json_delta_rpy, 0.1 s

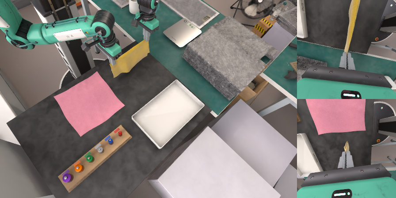R 336 14 140, 9 1 -100, -100 -3 -9, 2. L 329 235 141, 9 -1 -100, -100 -2 -9, 2. Base. Camera 775 -247 819, -25 34 -90, 68 73 9

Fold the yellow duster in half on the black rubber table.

{"right": {"position": {"x": 16.4, "y": 0.4, "z": -13.6}, "rotation": {"roll": 0.0, "pitch": 0.6, "yaw": -0.1}, "grip": 0.00}, "left": {"position": {"x": 15.5, "y": 0.6, "z": -14.1}, "grip": 0.00}}
